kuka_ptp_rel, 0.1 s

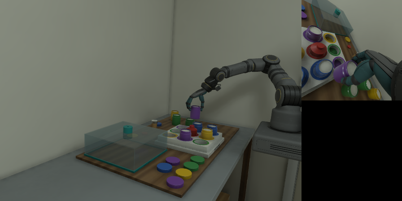R joints 67 57 91 119 -77 41 28, 484 87 162, -1 0 -100, 87 50 -1, 47, tips 13 9 105, 18 68 105, 3 69 105. Torso joints 530. Base. Camera 61 1247 420, 51 -84 -18, -85 -53 4

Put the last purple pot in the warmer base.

PTP_REL {A1 -3.40, A2 0.77, A3 -2.59, A4 -2.10, A5 -1.51, A6 -0.75, A7 1.14}
GRIP(32.7)
